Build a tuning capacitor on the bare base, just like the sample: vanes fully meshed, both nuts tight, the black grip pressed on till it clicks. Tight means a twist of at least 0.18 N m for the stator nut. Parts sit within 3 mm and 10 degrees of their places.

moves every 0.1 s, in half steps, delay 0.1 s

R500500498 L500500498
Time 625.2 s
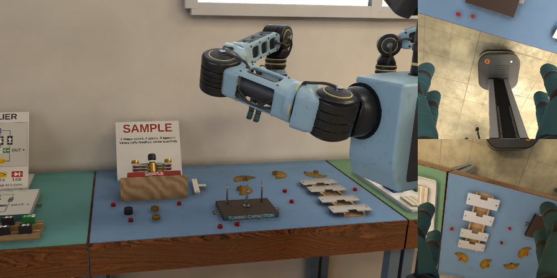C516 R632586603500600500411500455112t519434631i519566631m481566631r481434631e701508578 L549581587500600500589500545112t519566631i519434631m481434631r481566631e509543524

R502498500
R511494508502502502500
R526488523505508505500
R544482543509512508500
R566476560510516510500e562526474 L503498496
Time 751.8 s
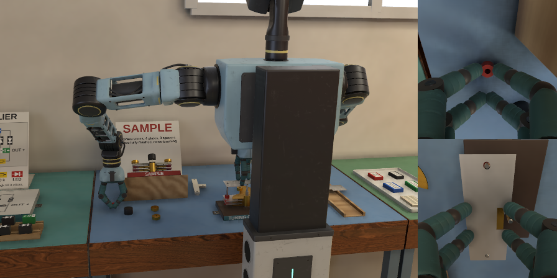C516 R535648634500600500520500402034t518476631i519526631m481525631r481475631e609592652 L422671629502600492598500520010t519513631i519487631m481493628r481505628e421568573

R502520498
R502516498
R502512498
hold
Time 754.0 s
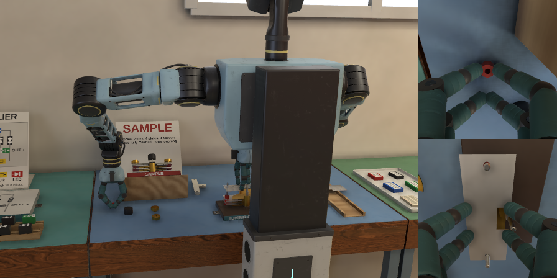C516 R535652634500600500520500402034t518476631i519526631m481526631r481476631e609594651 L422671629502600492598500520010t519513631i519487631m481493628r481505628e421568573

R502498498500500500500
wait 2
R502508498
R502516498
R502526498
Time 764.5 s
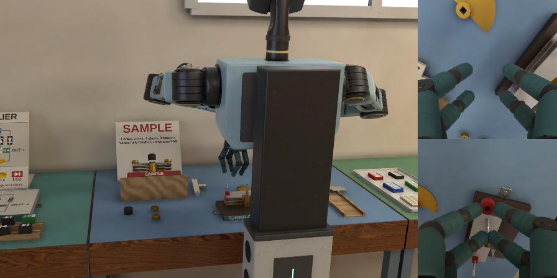C516 R559642641492600497545500410010t518487630i519514630m481507628r481494628e639584646 L525650659493600494557499418032t519524631i519476631m481477631r481523631e463572631

R424512461 L517556579502608498500
R438514474 L514556564504582499500
R452514484 L511550547504554499500
R471508490 L509534528504528499500
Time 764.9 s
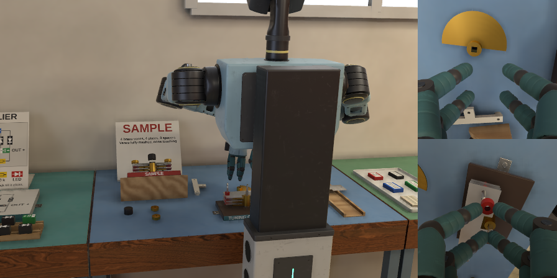C516 R547643634493600496545500410010t518487630i519514630m481507628r481494628e625589650 L528658672491600498499498400032t519524631i519476631m481477631r481523631e473575634

hold
L502506502
R498500498
hold
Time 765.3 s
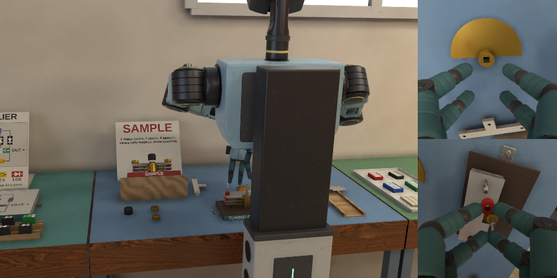C516 R543645633492600496545500411010t518487630i519514630m481507628r481494628e622590651 L529663676491600501487500401032t519524631i519476631m481477631r481523631e477578634

L498500498500500500500
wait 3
R506500503 L500506498500496500500
R511502506 L498512498500494500500
R515504509 L498520500500492500500
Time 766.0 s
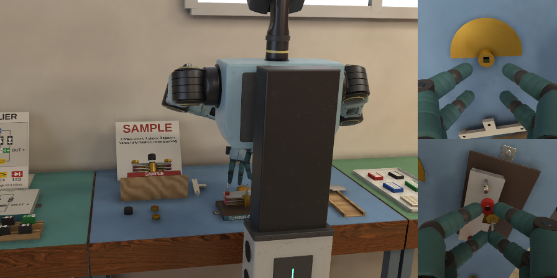C516 R543645633492600496545500411010t518487630i519514630m481507628r481494628e622590651 L529663676491600501487500401032t519524631i519476631m481477631r481523631e477578634

R513506507 L498524500
R507508504 L500528500502496500500
R502510500 L498528498
R500510498e500496502 L498524498500498500500
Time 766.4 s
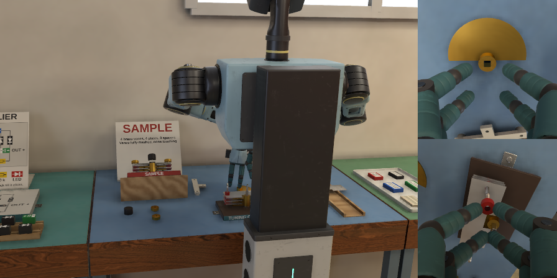C516 R545646635492600496545500411010t518487630i519514630m481507628r481494628e624590650 L529667676491600500491500400032t519524631i519476631m481477631r481523631e478580633

R500510498 L498516498
R500508498
L500504498
hold
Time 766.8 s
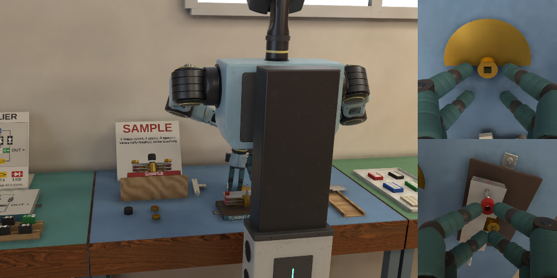C516 R545647635492600496545500411010t518487630i519514630m481507628r481494628e625590650 L529670676491600500492500400032t519524631i519476631m481477631r481523631e480582633

hold
hold
R498506500 Lt500489500i500512500m500512500r500488500
R498512498 L499500496500500500500
R498518498 Lt500489500i500512500m500511500r500489500
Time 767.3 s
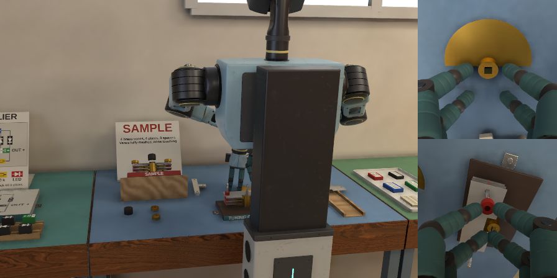C516 R545648635492600496545500411010t518487630i519514630m481507628r481494628e625590650 L529670677491600501492500400029t519522631i519477631m481478631r481522631e480582633

R500520498 Lt500499499i500502499m500502499r500498499
R500518498 L498502498t500497497i500507496m500504497r500496497
R500514500 Lt500494496i500511494m500507495r500493495
hold
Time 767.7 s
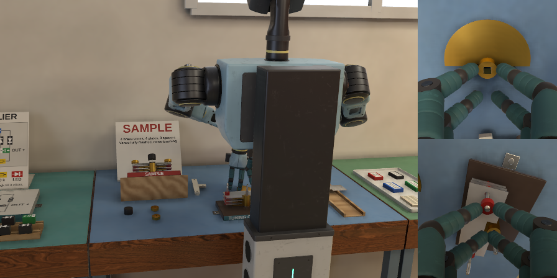C516 R545651635492600496545500411010t518487630i519514630m481507628r481494628e625591650 L529670676492600501492500400018t519517631i519483631m481487631r481512630e479582633

Lt500491498i500512496m500508497r500493497
Lm500505499
hold
Lm500503499
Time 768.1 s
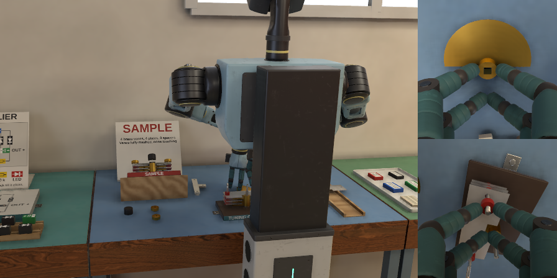C516 R545652635492600496545500411010t518487630i519514630m481507628r481494628e625591649 L529670676491600500492500400017t519516631i519483630m481494628r481507627e480582633

hold
R498504498
R498510498
R498520498
R500526498
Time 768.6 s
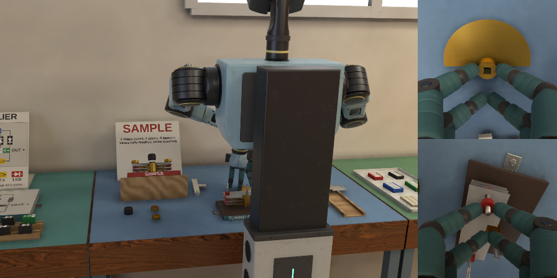C516 R545653635492600496545500411010t518487630i519514630m481507628r481494628e624591649 L529670676491600500492500400016t519516631i519483631m481494628r481507627e480582633

R500526498
R500522498
hold
R498506498
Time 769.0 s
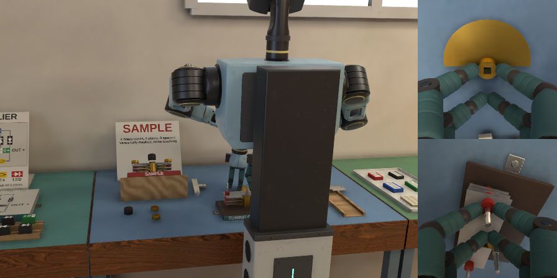C516 R545657635492600496545500411010t518487630i519514630m481507628r481494628e624593648 L529670676491600500492500400016t519516631i519484631m481494628r481507627e480582633

hold
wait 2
Rt500503499i500494498m500497499r500503499 Lt500487494i500521491m500511494r500488494
R500498498t500499500i500499500m500501500r500501500 Lt500479490i500531483m500521487r500478487
Rt500498500i500502500m500502500r500498500 Lt500478489i500533482m500522486r500478486
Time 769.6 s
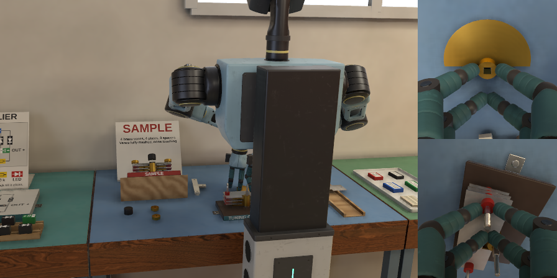C516 R545657635492600496545500411011t518487630i519514630m481507629r481494629e624593648 L529670676491600500492500400016t519516630i519484630m481494627r481506627e480582633

Rt500496500i500504500m500504500r500496500 Li500533481m500522486r500478486
R500496498t500490500i500511500m500512501r500486501
R498490500t500481500i500520500m500522502r500477502 L500498498m500522486
R498470500t500485501i500515501m500521502r500478502 L500486498
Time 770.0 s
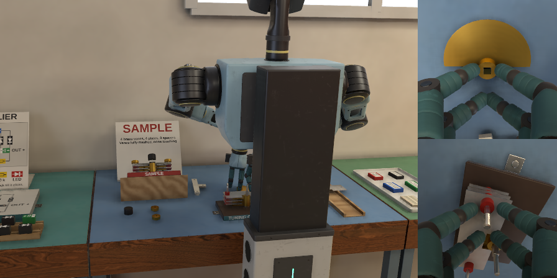C516 R545657635492600496545500411024t518480631i519520631m481514629r481487629e624593648 L529670676491600501492500400015t519515630i519484630m481495627r481505627e479582633

R504450501m500515501 L499470494500498500500
R532436514500504498500t500497500r500492500 L500442482500484500500
R565434533500508498500m500504500r500496500 L501420465500466500500
R603450557501512496500 L503408442500440500500
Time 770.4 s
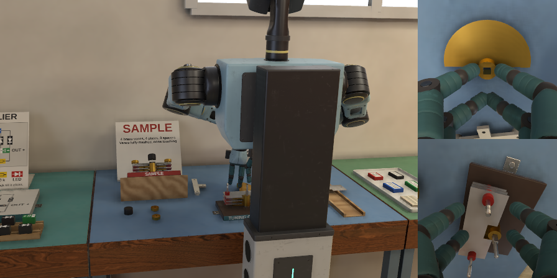C516 R548650636492600496544500410049t518467631i519532631m481531631r481469631e626591649 L529665675491600500496500400015t519515630i519484630m481495627r481505627e478580633

R630472573501514494500 L505408423500418500500
R649494582502516492500 L507416412500404500500e454460497
R656508586504518493500 L510428406498398500500
R656518586504518493500 L511442402498396500500
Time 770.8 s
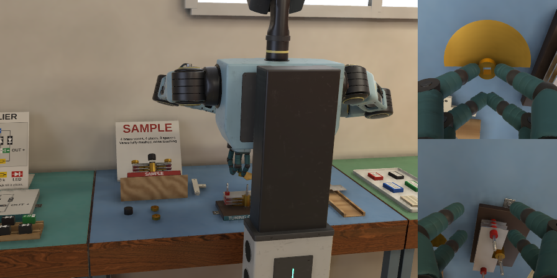C516 R568645648494600498537500407049t518467631i519532631m481533631r481467631e644582644 L530651664492600498538501408015t519515630i519484630m481495627r481505627e469573633

R656526586504518493500 L511450400496396501500
R654534585502516492500 L513460401498396502500
R650542585501516494500 L516468399498396502500
R641548579503516494500 L518476400498396500500
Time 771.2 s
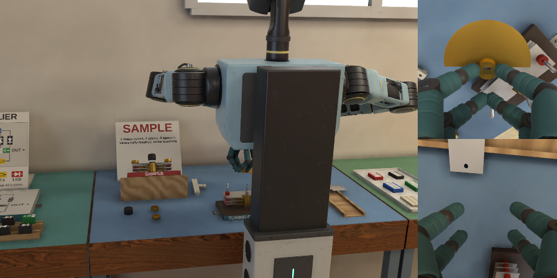C516 R593650662497600499527500404049t518467631i519532631m481533631r481467631e659574631 L532643648495600494582501443015t519515630i519484630m481495627r481505627e464570632

R627552570503514494500 L518484398498396500500
R599548554e508490489 L518494400498402500500
R570542538 L517504405498412500500
R540526522503502496500 L512512421498436500500
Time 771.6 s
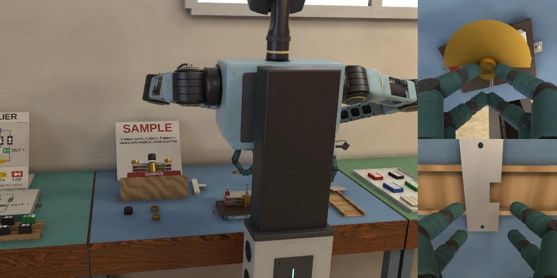C516 R612658673499600499521499402049t518467631i519533631m481533631r481467631e663572625 L535641632500600492600500496015t519515630i519484630m481495627r481505627e461572630

L506518436498460500500
L502514460498480500500
R500500498
hold
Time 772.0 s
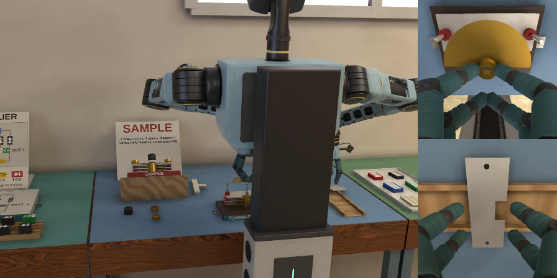C516 R616660676500600500520500402049t518467631i519533631m481533631r481467631e663571625 L537644623502600491598500519015t519515630i519484630m481495627r481505627e460576629

hold
hold
R496504497 L500502498
R497512495 L500506500
R495520495 L500512500
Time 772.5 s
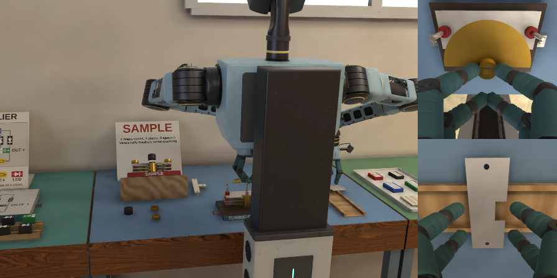C516 R616661675500600500520500402049t518467631i519533631m481533631r481467631e663571626 L537644622502600491598500520015t519515630i519484630m481495627r481505627e460576629

R497526495 L498518500
R496528497 L498524498
R496526497 L498530498
R498522498 L498530498
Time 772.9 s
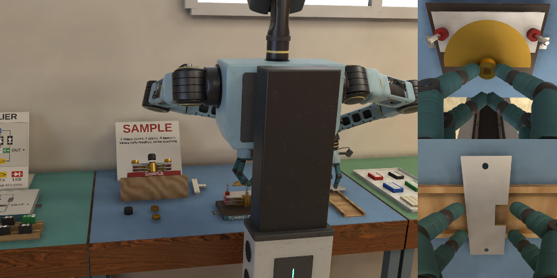C516 R616665675500600500520500402049t518467631i519533631m481533631r481467631e662573627 L537647623502600491598500520015t519515630i519484630m481495627r481505627e461577629

R498516498 L498530498
L498524498
L500518498
R498500498
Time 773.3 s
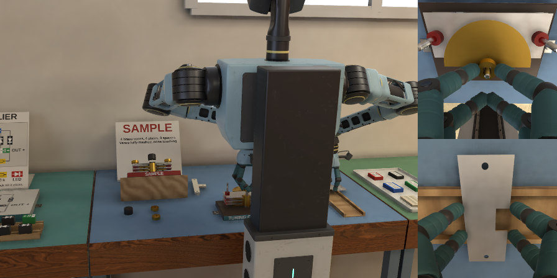C516 R616668675500600500520500402049t518467631i519533631m481533631r481467631e662574627 L537652623502600491598500520015t519515630i519484630m481495627r481505627e461580628

L498504498
hold
hold
Rt500506500i500494499m500494500r500506500 L498508498t500480491i500532482m500521487r500480487
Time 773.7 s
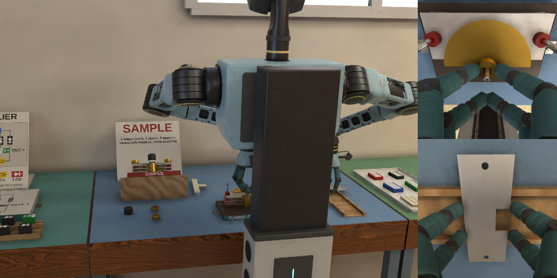C516 R616668675500600500520500402049t518467631i519533631m481533631r481467631e662574627 L537653623502600491598500520015t519515630i519484630m481495627r481505627e462580628

Rt500512500i500488499m500488500r500512500 L498514498t500482492i500530484m500518489r500482489
Rt500512500i500488500r500512500 L498518498t500483493i500528486m500517491r500484491
Rt500503499i500495499m500495499r500505499 L498516498t500484494i500526487m500515492r500485492
R500502498t500506498i500490497m500490497r500510497 Lt500485494m500514492r500486492
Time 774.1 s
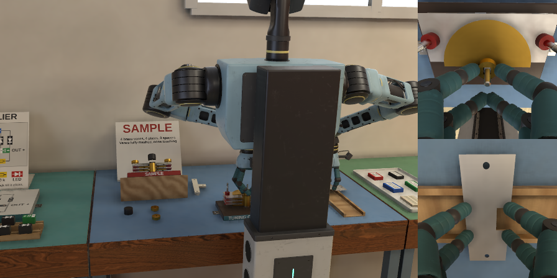C516 R616668675500600500520500402034t518475631i519525631m481525631r481475631e662574627 L537655623502600491598500520015t519515630i519484630m481495627r481505627e462581628

Rt500507498i500488497m500489497r500511497 Lt500485494i500525488m500514492r500486493
Rt500508498i500487497m500487497r500513497 Li500524489m500513493r500487493
Rt500509498i500485496m500486496r500514496 Lt500486494
Rt500510498i500484496m500485496r500515496
Rt500511497i500483495m500483495r500517495 Li500523489
Ri500481494m500482494r500518494 Lt500493498i500512496m500506497r500494497
Rt500513496i500480494m500481494r500519494 Lt500500501i500501500m500501500r500499500
R500494498i500479493m500479493r500521493 L500498498t500502500i500498500m500498500r500502500
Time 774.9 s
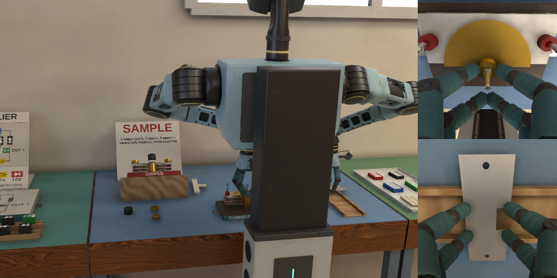C516 R616668675500600500520500402034t518475631i519525631m481525631r481475631e662574627 L537656623502600491598500520016t519516630i519484631m481494628r481506628e462582628

R498482498t500514496i500478493m500478493r500522493 Lt500504500i500496500m500496500r500504500
R489462494t500515495i500476492m500477492r500523492 Lt500507500i500493500m500489501r500511501
R472438484 L498496498t500507500i500492500m500487502r500513502
R449424470 L496482497t500504500i500493500m500488502r500512502
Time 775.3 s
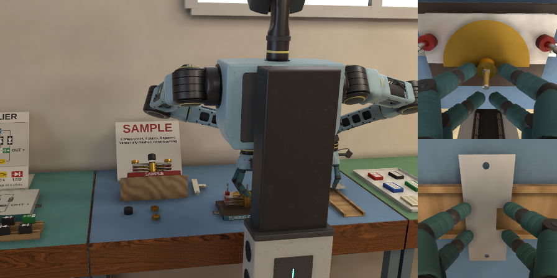C516 R615664675500600500520500402034t518475631i519525631m481525631r481475631e662574627 L537656623502600491598500520026t519521631i519479631m481488629r481512628e462582628

R425420457 L496462497t500501500i500499500m500492502r500508502
R406424447 L487440514502502500500r500505501
R394434440 L468426541m500497501r500503501
R386444437 L442430576504502501500
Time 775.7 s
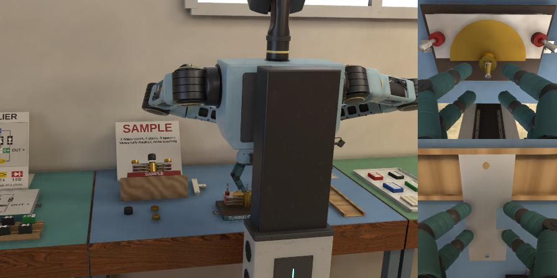C516 R604652668500600501520501402034t518475631i519525631m481525631r481475631e663571626 L536649624502600492598500519032t519524631i519476631m481478631r481522630e461579628

R381452434 L418452608504504501500
R379460431 L401482629506504501500
R377468431e434530567 L395506640506504501500
R375474431e421532572 L393524642506504501500
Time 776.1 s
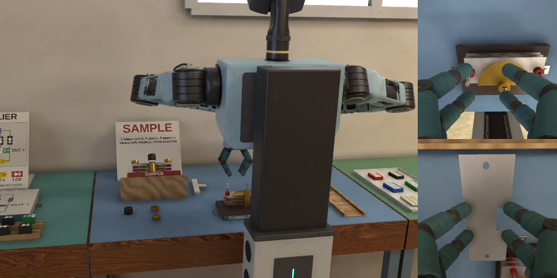C516 R585645658501600501520501402034t518475631i519525631m481525631r481475631e657575634 L524642641502600494599500517031t519524631i519476631m481477631r481523631e452572625

R375480429 L395536642508504502500
R377488429 L395546640508506502500
R375494429 L395556638508506502500
R381502432 L401564631508504502500
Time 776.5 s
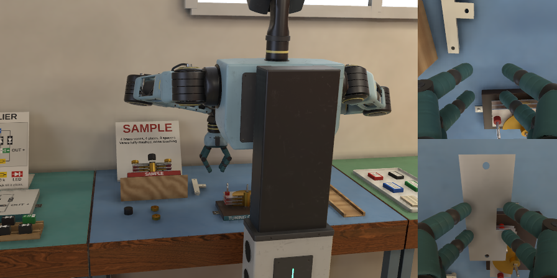C516 R565642647501600501520500402034t518475631i519525631m481525631r481475631e643581645 L507648664501600496599499515031t519524631i519476631m481477631r481523631e448571622

R388510435 L409570619508504502500
R405514445500502502500 L426566598r500501500
R427516455 L445558573
R453512470 L464542546
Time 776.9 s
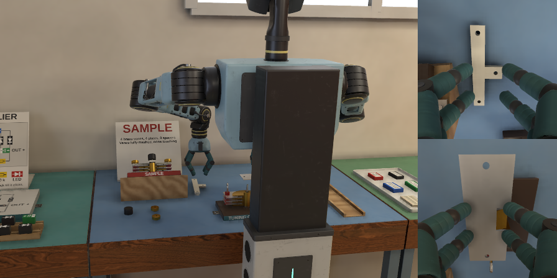C516 R547644638501600500520500402034t518475631i519525631m481525631r481475631e624588651 L493659683501600498599499513031t519524631i519476631m481477631r481523631e452576624

R477508483 L483524523506500503500
hold
hold
hold
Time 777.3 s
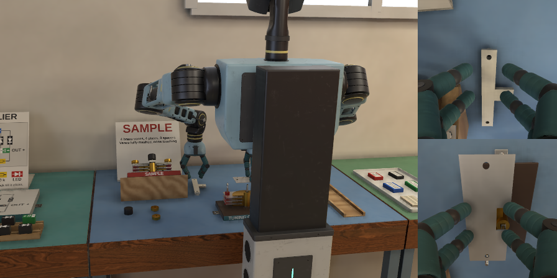C516 R543645635500600500519500402034t518475631i519525631m481525631r481475631e617590652 L489663688500600500599500513031t519524631i519476631m481477631r481524631e455579625

hold
hold
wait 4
R487500495 L502504500r500499500
R471502494 L502510500500502500500
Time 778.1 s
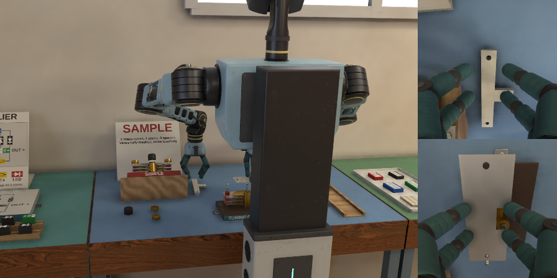C516 R543645635500600500519500402034t518475631i519525631m481525631r481475631e617590652 L490663688500600500599500513031t519524631i519476631m481477631r481524631e455579625

R459502492 L502520502
R459502492 L502526500
R467504491 L502528500
R479506494500498502500 L502528498
